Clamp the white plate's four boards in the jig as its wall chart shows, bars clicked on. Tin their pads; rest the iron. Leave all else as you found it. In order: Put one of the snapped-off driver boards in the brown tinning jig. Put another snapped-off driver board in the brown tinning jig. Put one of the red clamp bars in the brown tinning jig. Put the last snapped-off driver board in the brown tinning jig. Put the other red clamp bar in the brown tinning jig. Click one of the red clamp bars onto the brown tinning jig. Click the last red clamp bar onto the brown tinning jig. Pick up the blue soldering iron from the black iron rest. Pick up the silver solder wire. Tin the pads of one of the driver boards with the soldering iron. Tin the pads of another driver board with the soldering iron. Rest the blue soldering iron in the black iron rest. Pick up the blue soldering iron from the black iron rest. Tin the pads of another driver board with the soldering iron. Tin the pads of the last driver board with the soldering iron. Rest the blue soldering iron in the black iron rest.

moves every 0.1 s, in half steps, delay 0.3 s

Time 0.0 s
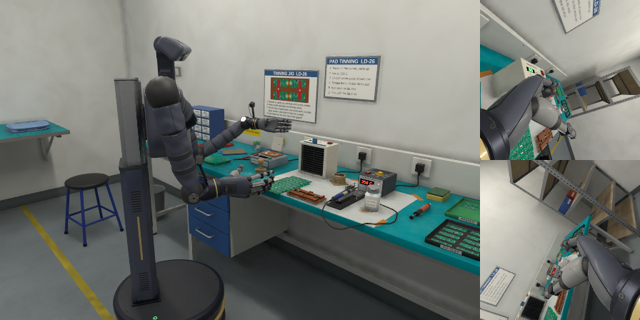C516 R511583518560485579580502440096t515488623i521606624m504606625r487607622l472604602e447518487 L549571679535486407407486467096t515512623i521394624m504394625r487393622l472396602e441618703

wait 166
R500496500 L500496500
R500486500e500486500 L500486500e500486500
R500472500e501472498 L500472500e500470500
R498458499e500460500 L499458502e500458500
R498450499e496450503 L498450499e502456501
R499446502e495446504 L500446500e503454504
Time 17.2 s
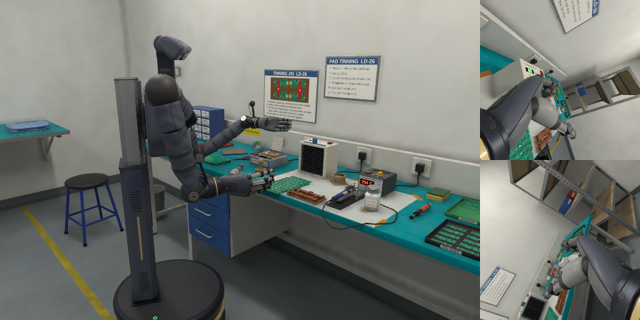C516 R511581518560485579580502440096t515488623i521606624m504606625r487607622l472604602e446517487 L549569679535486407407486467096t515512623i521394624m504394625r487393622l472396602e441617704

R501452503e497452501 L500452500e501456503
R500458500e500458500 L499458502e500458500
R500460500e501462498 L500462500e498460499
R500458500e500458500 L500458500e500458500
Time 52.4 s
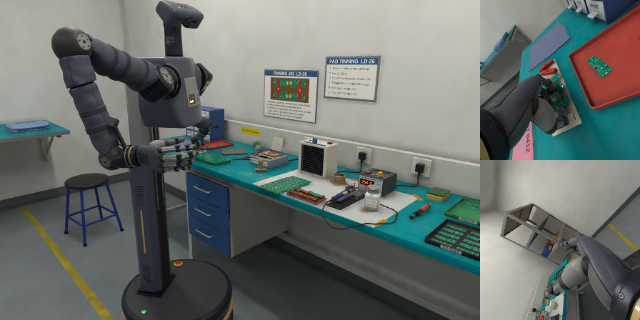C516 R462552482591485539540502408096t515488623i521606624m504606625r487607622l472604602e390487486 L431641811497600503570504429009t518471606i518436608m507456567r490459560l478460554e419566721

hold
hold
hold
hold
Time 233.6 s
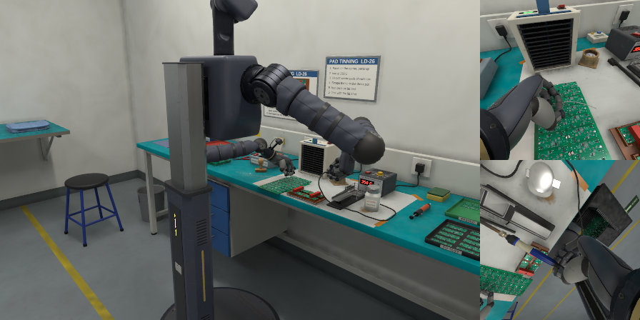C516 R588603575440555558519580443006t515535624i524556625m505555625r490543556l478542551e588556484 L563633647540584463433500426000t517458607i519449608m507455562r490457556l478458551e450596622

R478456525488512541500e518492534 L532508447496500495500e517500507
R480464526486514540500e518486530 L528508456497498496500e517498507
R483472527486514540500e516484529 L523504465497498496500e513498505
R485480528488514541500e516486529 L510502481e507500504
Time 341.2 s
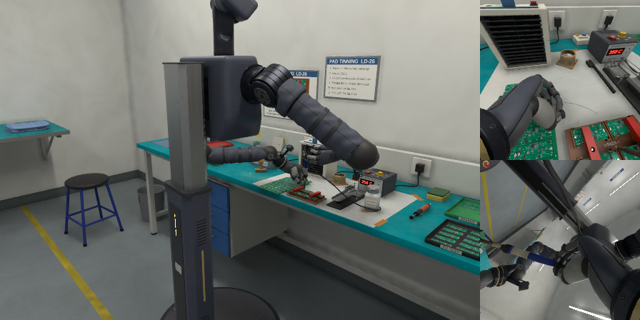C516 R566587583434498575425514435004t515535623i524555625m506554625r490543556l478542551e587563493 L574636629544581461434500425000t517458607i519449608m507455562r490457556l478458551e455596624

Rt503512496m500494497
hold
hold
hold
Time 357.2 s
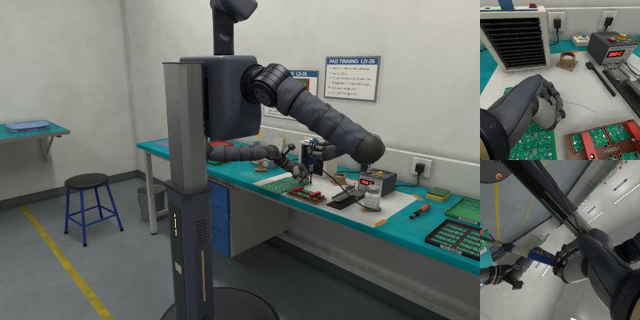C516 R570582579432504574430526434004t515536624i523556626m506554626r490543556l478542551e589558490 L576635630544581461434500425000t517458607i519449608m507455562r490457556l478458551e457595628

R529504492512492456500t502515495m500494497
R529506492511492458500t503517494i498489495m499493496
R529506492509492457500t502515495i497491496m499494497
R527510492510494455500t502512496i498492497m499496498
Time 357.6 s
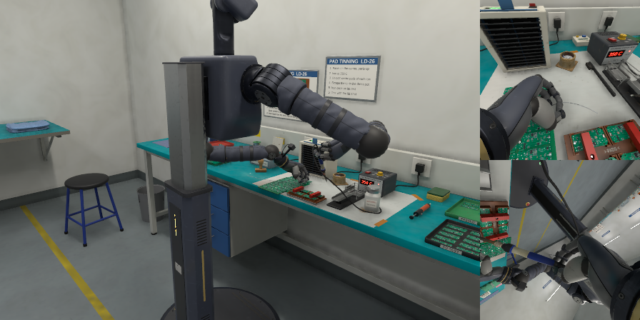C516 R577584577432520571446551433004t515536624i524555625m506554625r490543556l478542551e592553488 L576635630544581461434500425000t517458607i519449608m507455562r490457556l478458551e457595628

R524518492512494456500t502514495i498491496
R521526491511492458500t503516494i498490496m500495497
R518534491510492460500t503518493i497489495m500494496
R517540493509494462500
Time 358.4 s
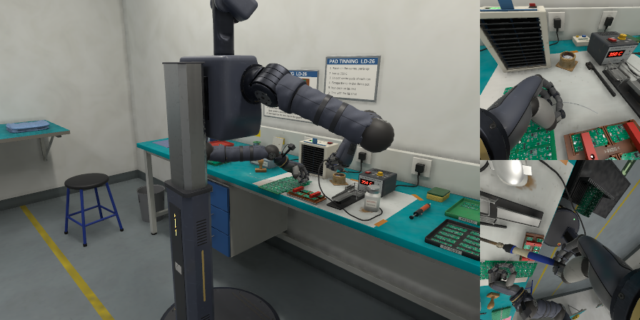C516 R587595574446548569495580440003t516537623i524556625m506553624r490543556l478542551e591546480 L576635630544581461434500425000t517458607i519449608m507455562r490457556l478458551e457595628

R513558493510494460500
R511558492509494462500
R511554492509496466500t503517494i497486495m499494498
R507550495506496471500
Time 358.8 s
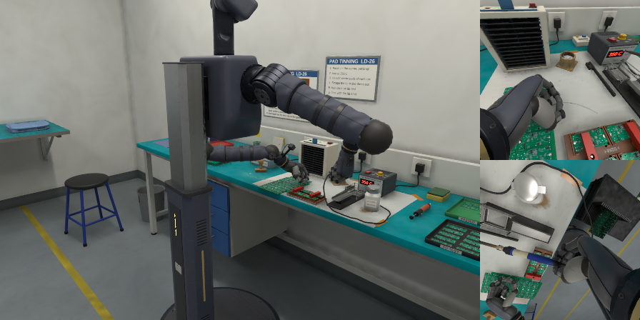C516 R590607573457557570521582447002t516537623i525556625m506553624r490543556l478542551e588547476 L576635630544581461434500425000t517458607i519449608m507455562r490457556l478458551e457595628

R504544497504498484500
R501536498501500494500
R501522498t503514495i495488495m500497498
Rt503510497i496489496m500499500
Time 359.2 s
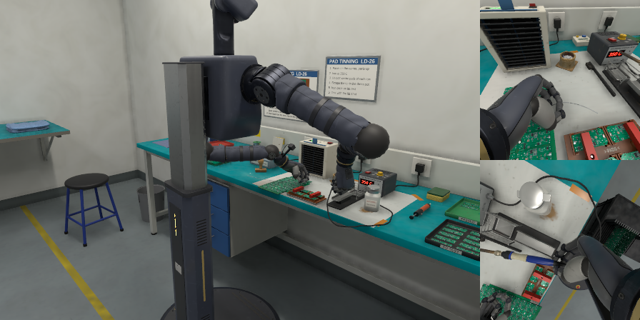C516 R593619571467562571542577452001t515537623i526555625m506551625r490543556l478542551e585549473 L576635630544581461434500425000t517458607i519449608m507455562r490457556l478458551e457595628

hold
hold
Rt503512496i496488495m500498499
hold
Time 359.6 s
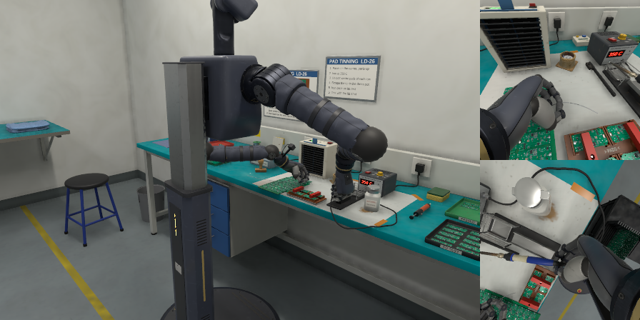C516 R593623571468562572542577452001t515537623i525556626m506551625r490543556l478542551e584551473 L576635630544581461434500425000t517458607i519449608m507455562r490457556l478458551e457595628

hold
hold
hold
hold
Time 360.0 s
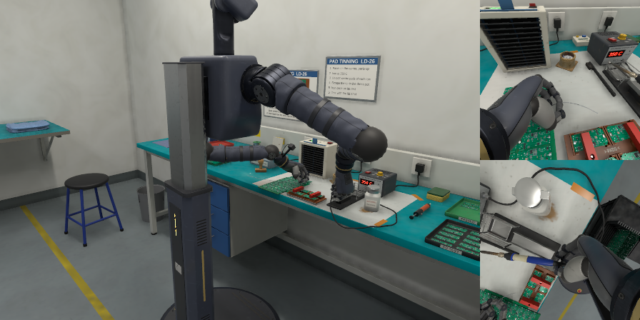C516 R593623571468562572542577452001t515537624i524556626m506551625r490543556l478542551e584551473 L576635630544581461434500425000t517458607i519449608m507455562r490457556l478458551e457595628

hold
hold
hold
hold
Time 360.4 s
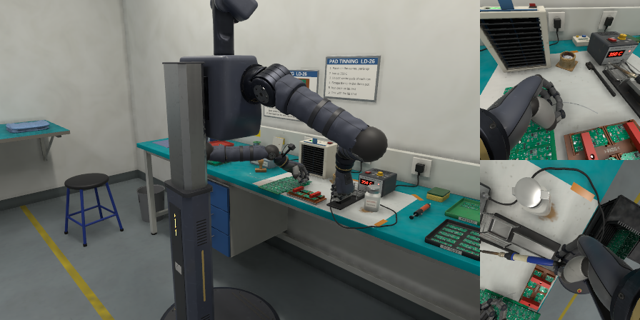C516 R593623571468562572542577452001t515537624i523556626m506550624r490543556l478542551e584551473 L576635630544581461434500425000t517458607i519449608m507455562r490457556l478458551e457595628

hold
hold
hold
hold
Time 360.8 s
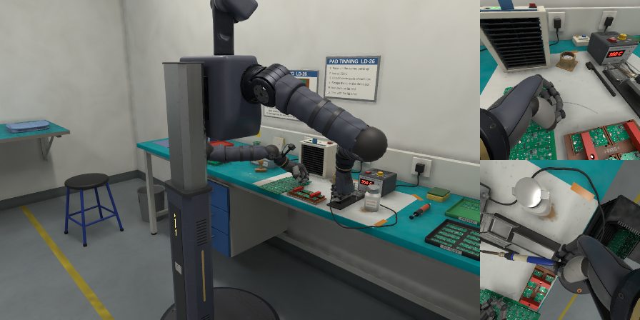C516 R593623571468562572542577452001t515537624i523556626m506550624r490543556l478542551e584551473 L576635630544581461434500425000t517458607i519449608m507455562r490457556l478458551e457595628

hold
hold
hold
hold
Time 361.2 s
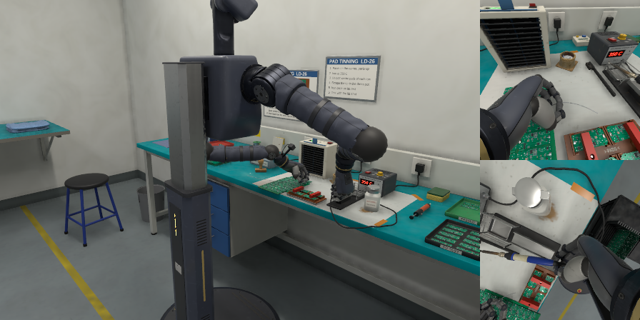C516 R593623571468562572542577452001t515537624i523556626m506550624r490543556l478542551e584551473 L576635630544581461434500425000t517458607i519449608m507455562r490457556l478458551e457595628

hold
hold
hold
hold
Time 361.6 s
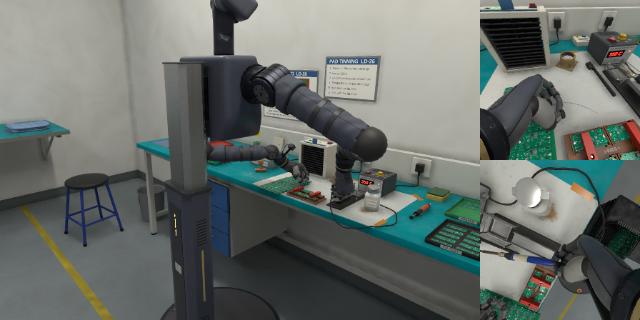C516 R593623571468562572542577452001t515537624i523556626m506550624r490543556l478542551e584551473 L576635630544581461434500425000t517458607i519449608m507455562r490457556l478458551e457595628

hold
R498498499503508499500
R496498498503518499500
R495500497503528499500i498487495m500499500
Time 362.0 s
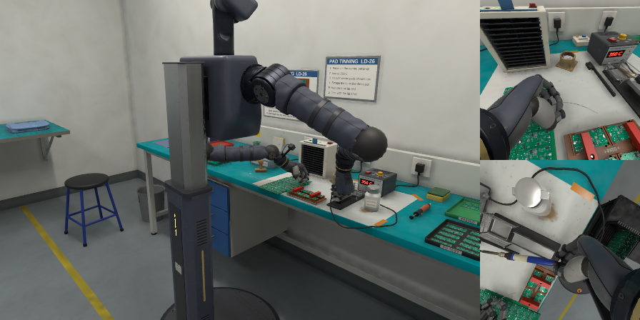C516 R593623571468562572542577452001t515537624i523556626m506550624r490543556l478542551e584551473 L576635630544581461434500425000t517458607i519449608m507455562r490457556l478458551e457595628

R493502496505532498500
R494506499505528498500
R496508500503520499500e496506498
R497508501
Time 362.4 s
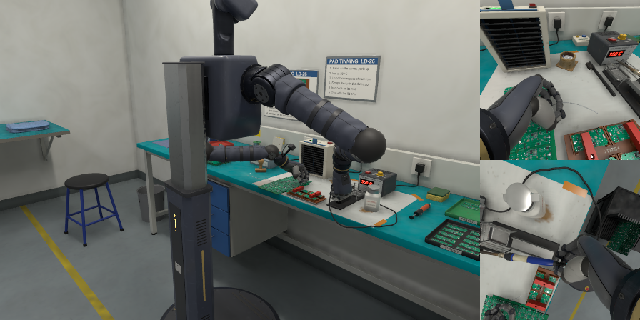C516 R593623571480561577535578448001t515537624i524555626m506551625r490543556l478542551e583551472 L576635630544581461434500425000t517458607i519449608m507455562r490457556l478458551e457595628

hold
R500500500500500500500
hold
hold
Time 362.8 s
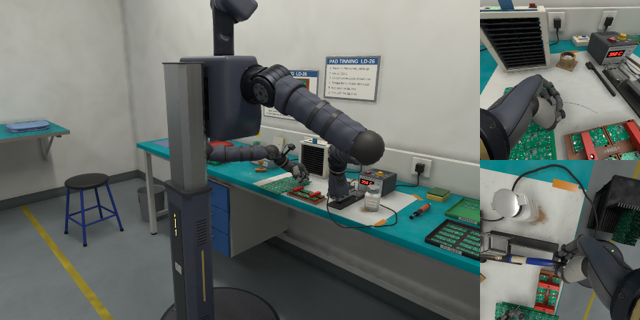C516 R592624571490559580529579445001t515537624i525555626m506551625r490543556l478542551e582553471 L576635630544581461434500425000t517458607i519449608m507455562r490457556l478458551e457595628

hold
hold
hold
hold
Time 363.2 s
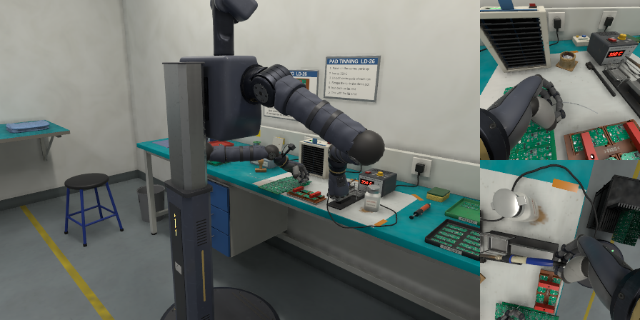C516 R592624571490559580529579445001t515537624i525555626m506551625r490543556l478542551e582553471 L576635630544581461434500425000t517458607i519449608m507455562r490457556l478458551e457595628

Rt504512496i496487495
hold
hold
hold
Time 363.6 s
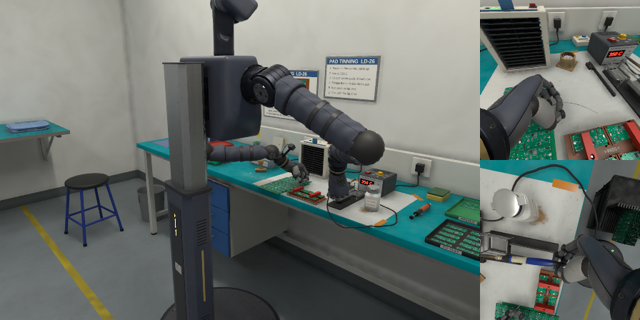C516 R592624571490559580529579445001t515537624i525555626m506551625r490543556l478542551e582553471 L576635630544581461434500425000t517458607i519449608m507455562r490457556l478458551e457595628

hold
hold
hold
hold
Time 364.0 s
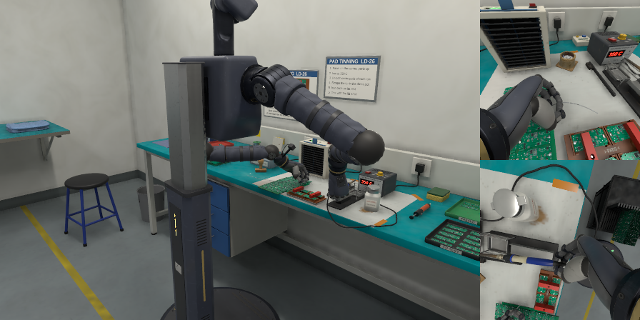C516 R592624571490559580529579445001t515537624i524555626m506551625r490543556l478542551e582553471 L576635630544581461434500425000t517458607i519449608m507455562r490457556l478458551e457595628

hold
hold
hold
hold
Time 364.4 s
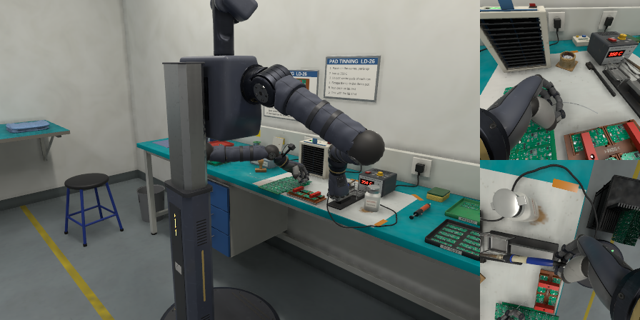C516 R592624571490559580529579445001t515537624i524555626m506551625r490543556l478542551e582553471 L576635630544581461434500425000t517458607i519449608m507455562r490457556l478458551e457595628

hold
hold
hold
Rt505512497
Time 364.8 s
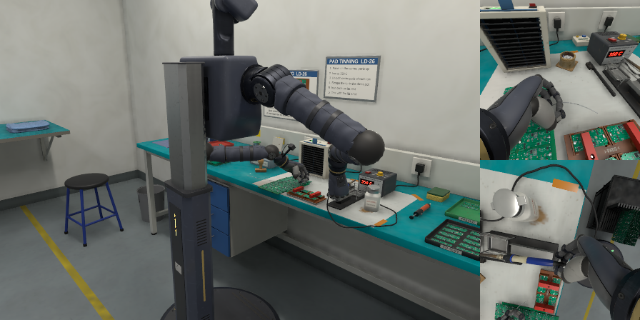C516 R592624571490559580529579445001t515537624i524555626m506551625r490543556l478542551e582553471 L576635630544581461434500425000t517458607i519449608m507455562r490457556l478458551e457595628

hold
hold
hold
R500514500498504504500
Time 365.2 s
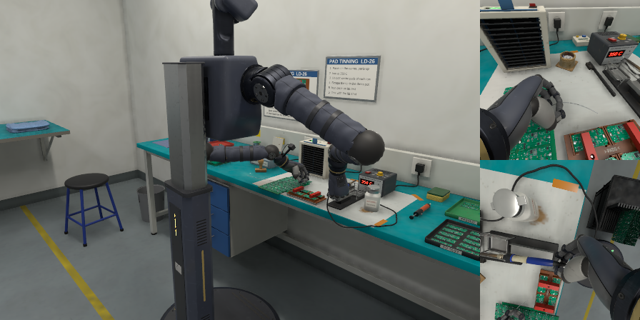C516 R592624571490559580529579445001t515537624i524555626m506551625r490543556l478542551e582553471 L576635630544581461434500425000t517458607i519449608m507455562r490457556l478458551e457595628

R500526500496506507500
R497530501
R500526500
R498520499t504513495m501500500
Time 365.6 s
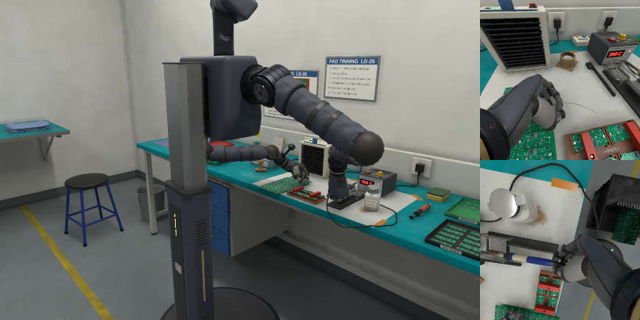C516 R592626571490560579527579444001t516537624i524555626m506551625r490543556l478542551e582554472 L576635630544581461434500425000t517458607i519449608m507455562r490457556l478458551e457595628

R500514500
R500508500
hold
Rt504512496m499498499
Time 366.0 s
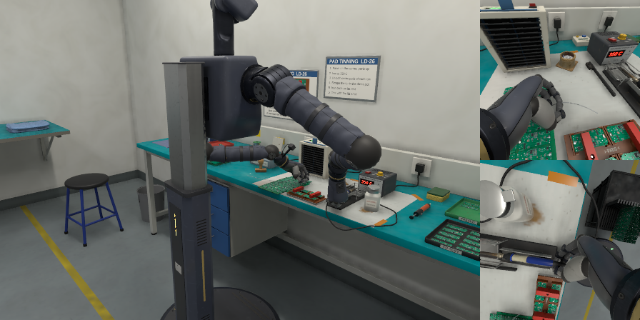C516 R592631571490560579525579443001t516537624i524555626m506551625r490543556l478542551e581556473 L576635630544581461434500425000t517458607i519449608m507455562r490457556l478458551e457595628

hold
hold
hold
hold
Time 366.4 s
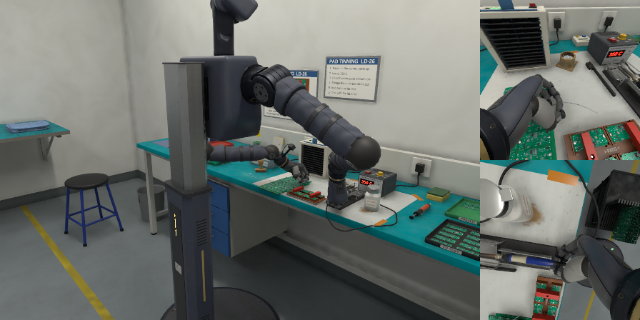C516 R592632571490560579525578443001t516537624i524555626m506551625r490543556l478542551e581557473 L576635630544581461434500425000t517458607i519449608m507455562r490457556l478458551e457595628

hold
hold
hold
hold
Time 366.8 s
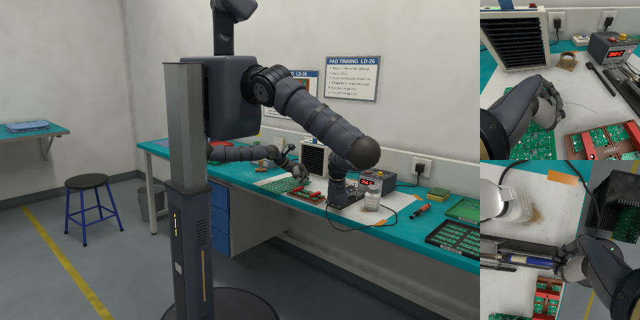C516 R592632571490560579525578443001t516537624i524555626m506551625r490543556l478542551e581557473 L576635630544581461434500425000t517458607i519449608m507455562r490457556l478458551e457595628

hold
hold
hold
Rt503508498i498491497m500499500
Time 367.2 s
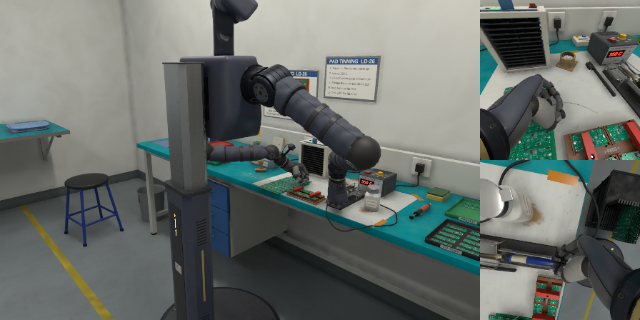C516 R592632571490560579525578443001t516537624i524555626m506551625r490543556l478542551e581557473 L576635630544581461434500425000t517458607i519449608m507455562r490457556l478458551e457595628

Rt501502500i499498500m500499500
Rt500499500i500501500m500501500
Rt500498500i500502500m500503500
Rt500497499i500503499m500504499
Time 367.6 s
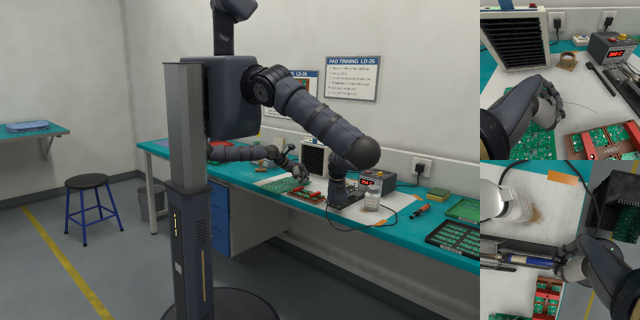C516 R592632571490560579525578443002t515537624i525556626m506551626r490543556l478542551e581557473 L576635630544581461434500425000t517458607i519449608m507455562r490457556l478458551e457595628

Rt500495500i500506500m500507500r500499501l500500501
Rt500488500i499512499m500515500r500498503l500499504
Rt500492500r500497504l501497504
Rt500495500r500499506l500499504
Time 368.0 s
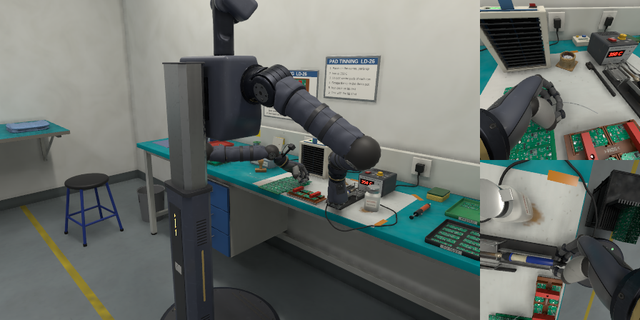C516 R592632571490560579525578443008t515534624i524559626m506555625r490543556l478542551e581557473 L576635630544581461434500425000t517458607i519449608m507455562r490457556l478458551e457595628

Ri500501500m500503500r500499505l500500503
R499496497499498502500r500499503l500500503
R502486488499494502500r500500502
R505476482496488503500r500500502l501500502
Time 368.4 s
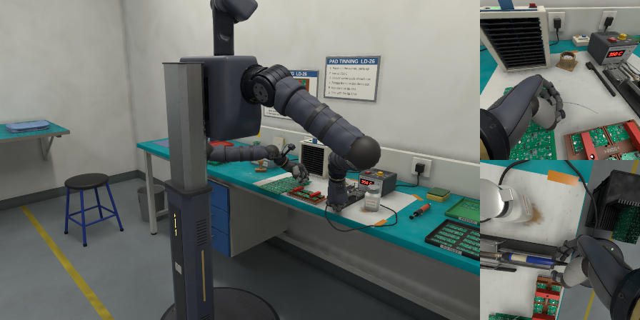C516 R592632571490560579525578443029t515525624i524570625m506569625r490540562l478540556e581557473 L576635630544581461434500425000t517458607i519449608m507455562r490457556l478458551e457595628

R508474484496480503500
R512478490495474504500
R516482495494468508500l500499501
R518480500492462507500
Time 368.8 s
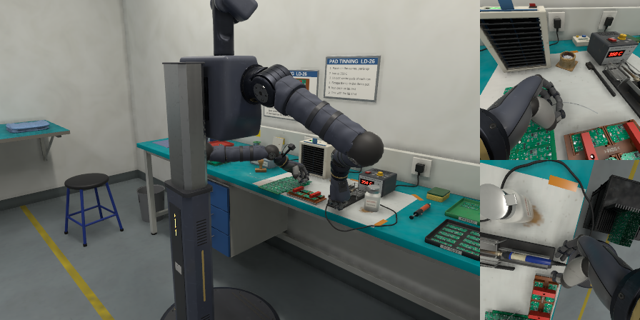C516 R593628569484561577528578444030t515524624i524569625m506569625r490540565l479540558e581554472 L576635630544581461434500425000t517458607i519449608m507455562r490457556l478458551e457595628

R518480500492462507500
R515484501494466508500
R511488501495472504500
R506490501496482503500
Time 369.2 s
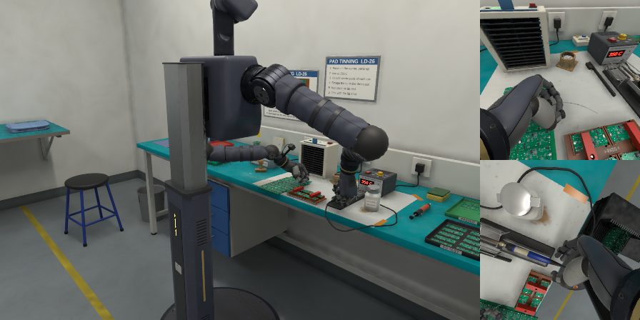C516 R595624567463564568538577448030t515524624i524569625m506569625r490540566l479539560e585550473 L576635630544581461434500425000t517458607i519449608m507455562r490457556l478458551e457595628

R504494502499492502500
hold
hold
hold
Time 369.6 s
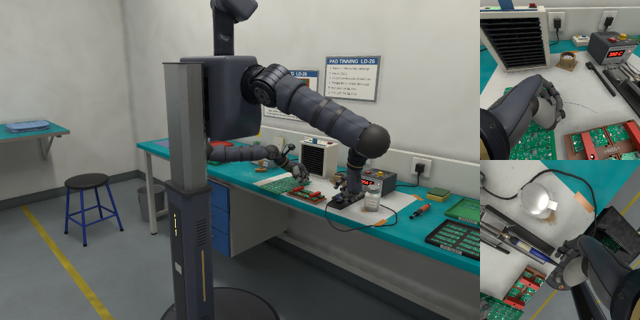C516 R597622567450564558543577453030t515524624i524569625m506569625r490540566l478539560e587550476 L576635630544581461434500425000t517458607i519449608m507455562r490457556l478458551e457595628

hold
hold
hold
hold
